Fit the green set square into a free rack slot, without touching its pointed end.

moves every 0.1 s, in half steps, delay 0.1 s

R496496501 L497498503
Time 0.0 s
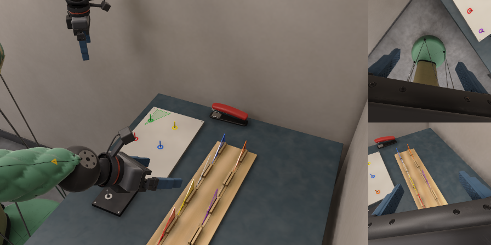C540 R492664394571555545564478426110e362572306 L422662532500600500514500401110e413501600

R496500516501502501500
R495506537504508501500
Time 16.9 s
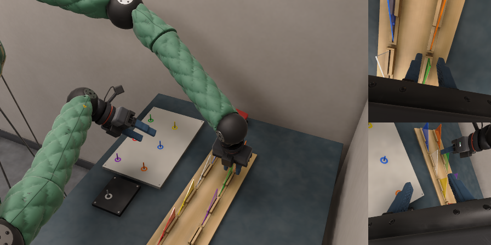C540 R477696460578563506558433453070e417645334 L542729455510597520588500453030e457623530

L497486503
L497472503
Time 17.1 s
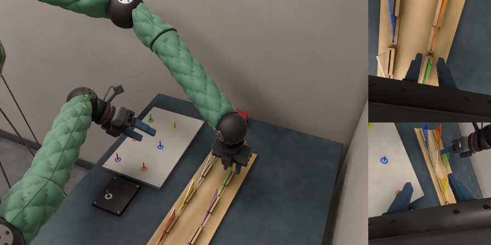C540 R476695460578563506558433453070e417645334 L542728455511597520588500453030e457623531

L499454501e498488484
L497440500e500472489
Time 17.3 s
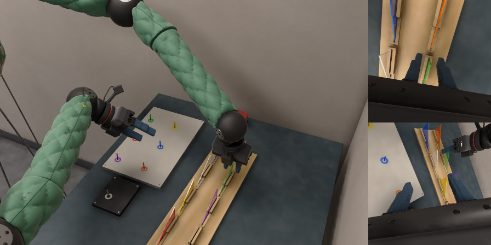C540 R476695460578563506558433453070e417645334 L542725455511597520588500453030e458619532

L492428503494502494500
L483414509483506486500
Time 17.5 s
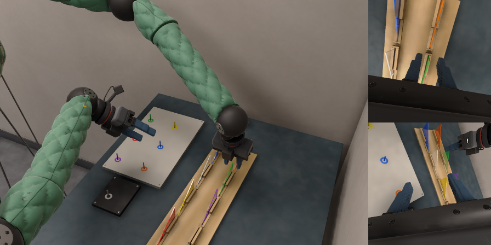C540 R477696460578563506558433453070e417645334 L542718455511597519588499452030e459613536

L472422514477506483500
L462438519479504485500e511452581
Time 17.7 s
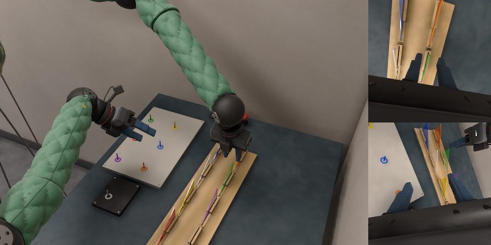C540 R477696460578563506558433453070e417645334 L540709456518598512586490451030e461605548

L466464514486504492500
L483484506493502496500
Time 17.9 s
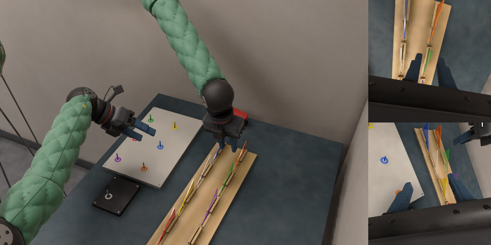C540 R476695460578563505557433453070e417645334 L536704457523597505585482450030e462599556

R499498499
L499498499
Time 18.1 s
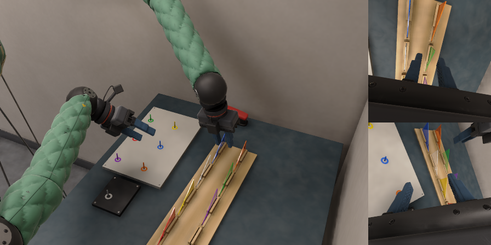C540 R476695460578563506557433453070e417645334 L535703458524597503584480450030e462599557

hold
hold
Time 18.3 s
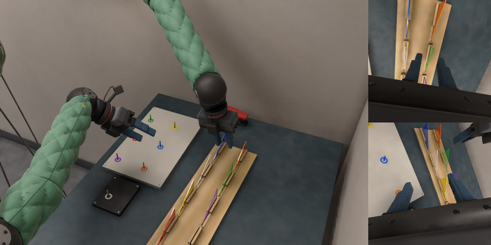C540 R477696460578563506558433453070e417645334 L535703457524597503584480450030e462599557

hold
L496494504
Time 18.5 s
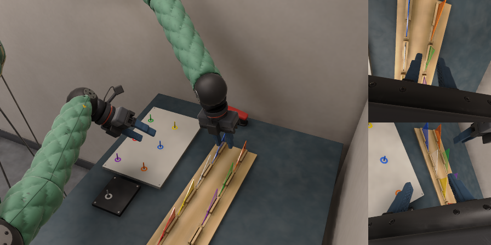C540 R476695460578563506558433453070e417645334 L535703458524597503585480450030e462599557

hold
R499498501
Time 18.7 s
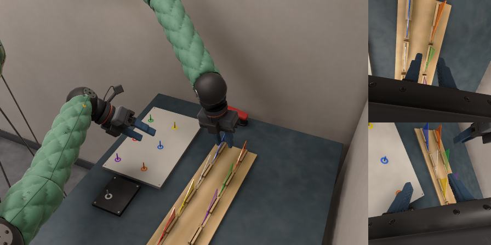C540 R476695460578563506558433453070e417645334 L535703458524597503584480450030e462599557

hold
hold
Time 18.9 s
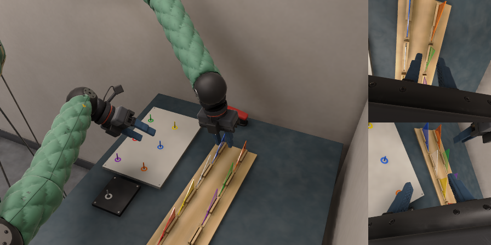C540 R477696460578563506558433453070e417645334 L535703458524597503584481450030e462599557

hold
hold
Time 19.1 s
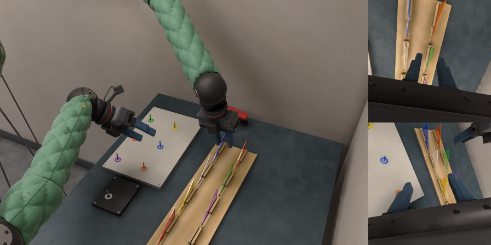C540 R477696460578563506558433453070e417645334 L535703457524597503584481450030e462599557

hold
hold
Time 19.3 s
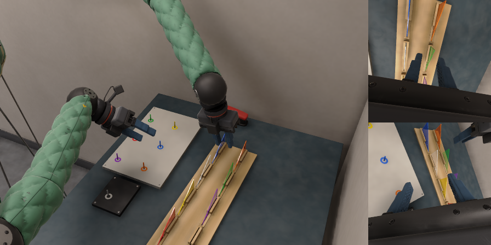C540 R477696460578563506558433453070e417645334 L535703458524597503584481450030e462599557

hold
hold
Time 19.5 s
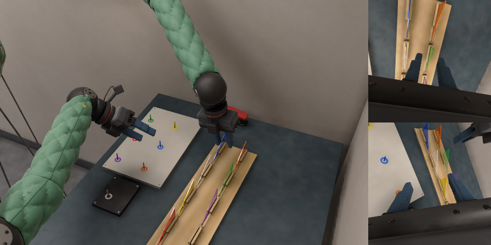C540 R477695460578563506558433453070e417645334 L535703458524597503584481450030e462599557

hold
hold
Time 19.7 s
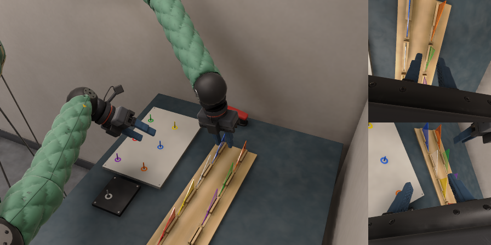C540 R477695460578563506558433453070e417645334 L535703458524597503584481450030e462599557

done
